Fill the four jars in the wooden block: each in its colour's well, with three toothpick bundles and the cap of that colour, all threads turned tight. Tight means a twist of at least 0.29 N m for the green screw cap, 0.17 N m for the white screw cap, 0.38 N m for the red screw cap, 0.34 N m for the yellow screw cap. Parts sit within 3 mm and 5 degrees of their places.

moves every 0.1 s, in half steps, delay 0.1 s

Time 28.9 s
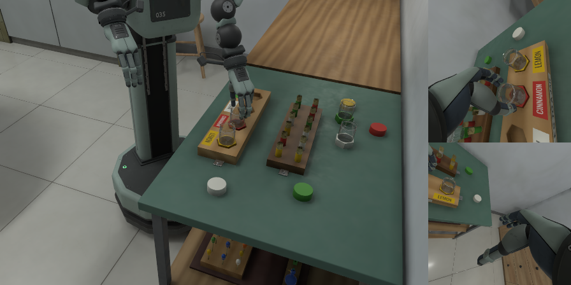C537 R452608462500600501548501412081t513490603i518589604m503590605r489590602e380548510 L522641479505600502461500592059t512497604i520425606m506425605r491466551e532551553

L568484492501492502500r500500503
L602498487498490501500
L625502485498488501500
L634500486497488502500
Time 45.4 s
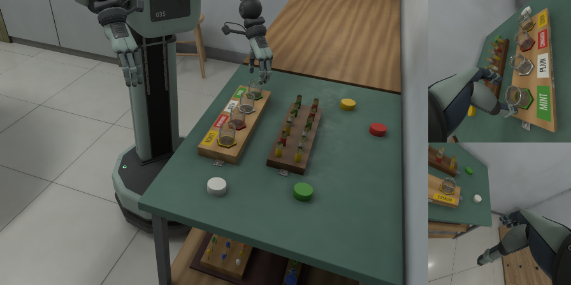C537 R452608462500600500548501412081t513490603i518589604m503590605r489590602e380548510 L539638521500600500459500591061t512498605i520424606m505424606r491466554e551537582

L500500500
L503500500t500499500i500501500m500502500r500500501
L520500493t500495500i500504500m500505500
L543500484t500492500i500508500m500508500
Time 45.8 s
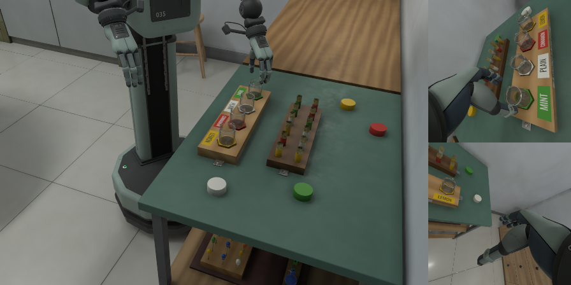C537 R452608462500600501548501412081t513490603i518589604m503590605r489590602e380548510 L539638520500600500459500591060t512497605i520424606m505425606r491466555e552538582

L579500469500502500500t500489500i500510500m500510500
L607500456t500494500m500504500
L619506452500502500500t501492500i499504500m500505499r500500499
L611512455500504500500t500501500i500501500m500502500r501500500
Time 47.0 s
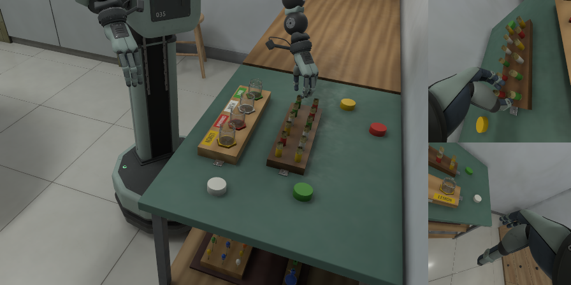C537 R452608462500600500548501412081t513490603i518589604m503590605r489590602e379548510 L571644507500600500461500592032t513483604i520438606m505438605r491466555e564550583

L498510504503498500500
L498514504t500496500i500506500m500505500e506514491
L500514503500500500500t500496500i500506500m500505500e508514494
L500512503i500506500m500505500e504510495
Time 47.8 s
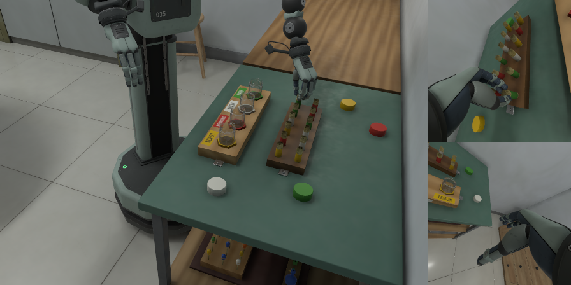C537 R452608462500600500548501412081t513490603i518589604m503590605r489590602e380548510 L571648507500600501461499592011t513475605i520452606m505450606r491466555e565553582

L500498503t500497499i499503499m500501499
L500486503t500494499m500501499r500500498
L498468501
L492442503500506500500r500500497
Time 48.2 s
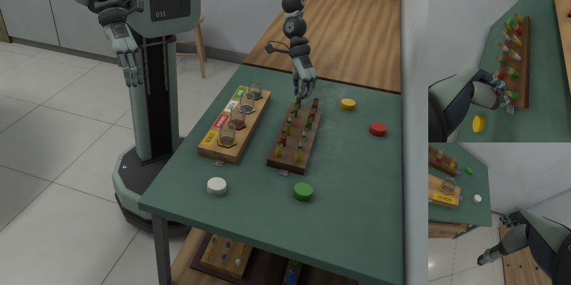C537 R452608462500600501548501412081t513490603i518589604m503590605r489590602e380548510 L571647507500600501461499592010t513475605i520454606m505451605r491466554e564551583

L483424507500514500500
L460420517500534500500
L435428526500556500500t501496499m500502499r500499499
L415446533500576500500
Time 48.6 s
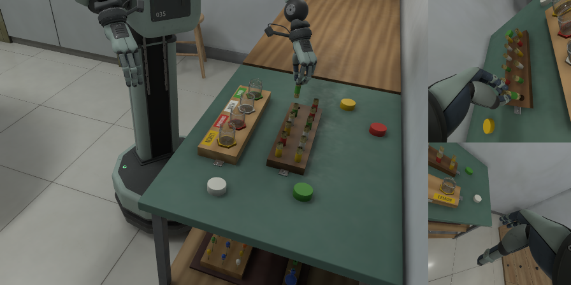C537 R452608462500600501548501412081t513490603i518589604m503590605r489590602e379548510 L565632509500600501477499597010t513474605i520453606m505450606r491466552e562543593

L403466537501586502500e508498541
L400488539501590502500
L406500537501584502500
L427504529500564503500
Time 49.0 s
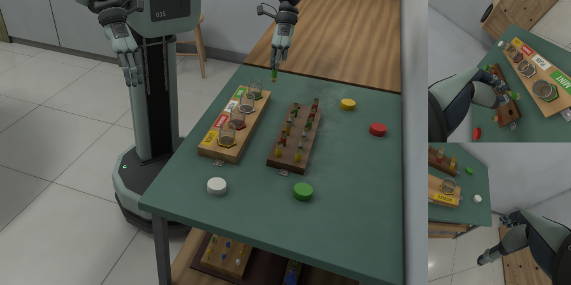C537 R452608462500600501548501412081t513490603i518589604m503590605r489590602e380548510 L545626516501600502538498593010t513474605i520453606m505450606r491465551e563543599

L451504518500542503500
L477502509500520500500
L494500505500506500500
hold
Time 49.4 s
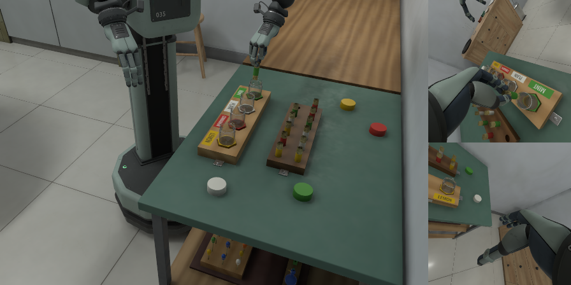C537 R452608462500600501548501412081t513490603i518589604m503590605r489590602e380548510 L536627519500600501561499579010t513474605i520453606m505450606r491465551e563543598

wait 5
L500500503
hold
hold
hold
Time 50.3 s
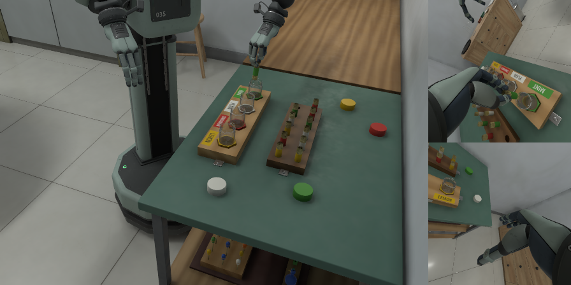C537 R452608462500600501548501412081t513490603i518589604m503590605r489590602e380548510 L536627519500600501561499580010t513474605i520453606m505450606r491465551e563543598

L494508502501500494500
L492518503502500489500
L492530503
L497538502
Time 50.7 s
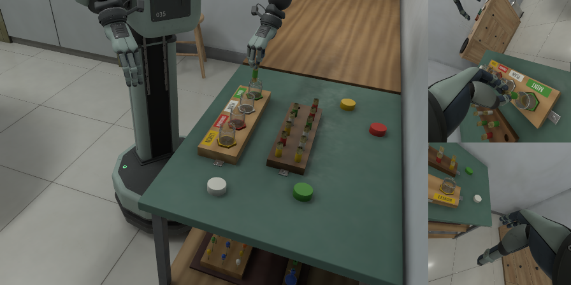C537 R452608462500600501548501412081t513490603i518589604m503590605r489590602e380548510 L535630520505600502560495580010t513474605i520453606m505450606r491465551e562542595

L502546503496500505500
L505546506493500510500
L506536508491500512500
L506524508492500509500
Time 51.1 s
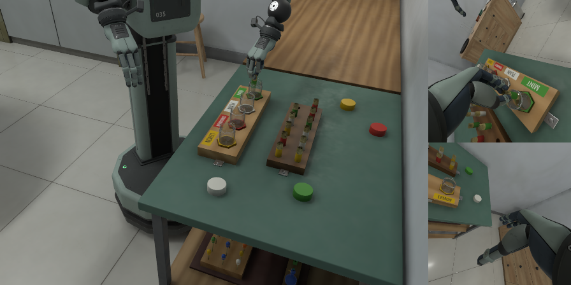C537 R453608462500600501548501412081t513490603i518589604m503590605r489590602e380548510 L536640520499600499561502580010t513474605i520453606m505450606r491465551e567549594

L504510505494500505500
L500502503497500502500
hold
hold
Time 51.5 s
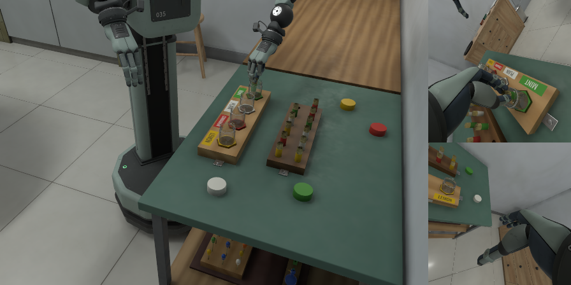C537 R452608462500600500548501412081t513490603i518589604m503590605r489590602e380548510 L536641521497600496561505579010t513474605i520453606m505450606r491465551e569551595

L498498501501500502500t501497499i500502499m500501499
L497498500t500499500i500501500
Lt500501500i500499500m500499500
hold
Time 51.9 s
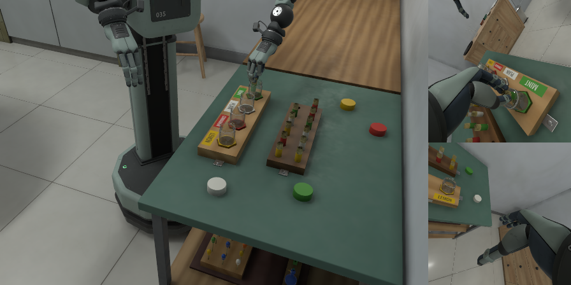C537 R452608462500600501548501412081t513490603i518589604m503590605r489590602e380548510 L536641520496600496560505579011t513475605i520453606m505450605r491465551e568551595

Lt500501500i500499500m500499500
L500498503t500501500i500498500m500498500
L500496503t500503500i500493500m500496500r500500502
L500490503t500506500i500489500m500493500r500501503
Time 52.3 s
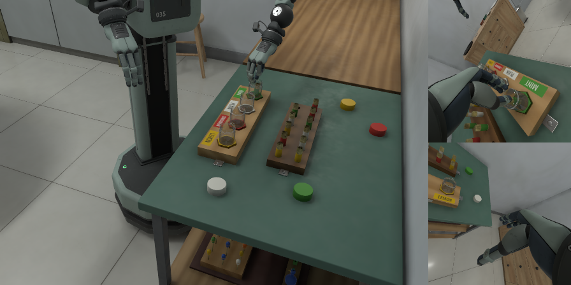C537 R452608462500600501548501412081t513490603i518589604m503590605r489590602e380548510 L536641520496600496560505579015t513477605i520450606m505448605r491465552e568551595

L500480500500498500500t500509500i500488500m500491500
L505472496502494499500t500506500m500493500r500500502
L518476484503480500500t500503500
L535488470503462500500t500500499
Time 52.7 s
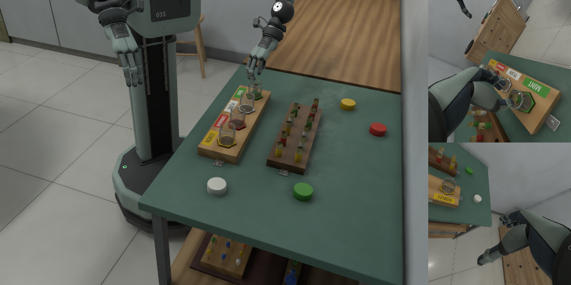C537 R452608462500600500548501412081t513490603i518589604m503590605r489590602e380548510 L538636519496600497555504583032t513484605i520439606m505439605r491466555e567549596

L559502449504440499500t500499500
L577510436506424498500i500500499e491506454
L585514427506414498500
L584516426503412498500
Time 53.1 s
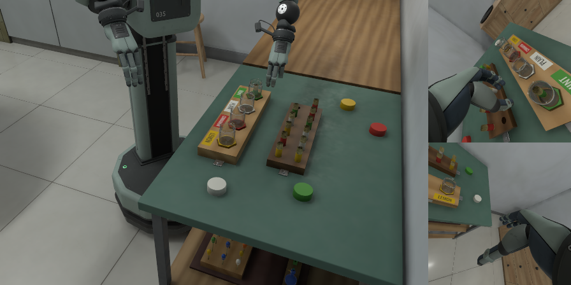C537 R453608462500600500548501412081t513490603i518589604m503590605r489590602e380548510 L553638506498600500507500600032t513483605i520439605m505438605r491466555e565549588

L573514434502422496500
L558516450502438496500
L536520471500462497500
L516526488499482498500
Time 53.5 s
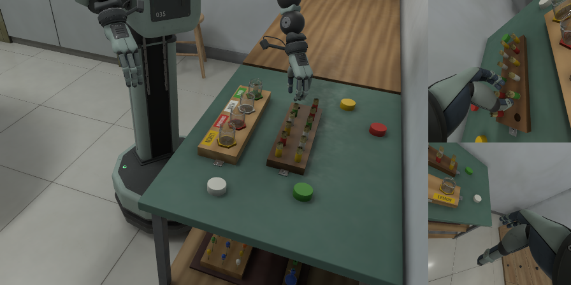C537 R452608462500600501548501412081t513490603i518589604m503590605r489590602e380548510 L566643495500600501462499592032t513483605i520438605m505438605r491466555e560551575

L504518499
hold
hold
hold
L502506503t500497500m500502500
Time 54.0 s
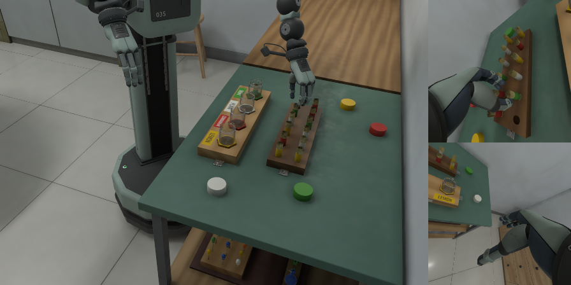C537 R452608462500600500548501412081t513490603i518589604m503590605r489590602e379548510 L566644495500600501461499592032t513483605i520438605m505438605r491466555e560553573

L504512505t500494500i500504501m500505500
L504514505m500505500
L500514503t500494500i500505500m500505500
L498510501t500495500i500506500m500505500
